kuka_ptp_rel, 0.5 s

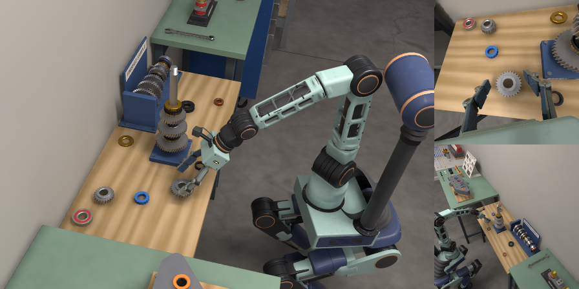R joints -34 -3 -28 122 -14 25 18, 531 27 57, 58 -2 -81, -4 -100 0, 89. Torso joints 13. Base. Camera 639 1014 1136, -15 -72 -68, -99 12 9

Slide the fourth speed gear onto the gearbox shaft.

PTP_REL {A1 0.54, A2 2.45, A3 -0.17, A4 2.72, A5 0.78, A6 -5.04, A7 -0.22}
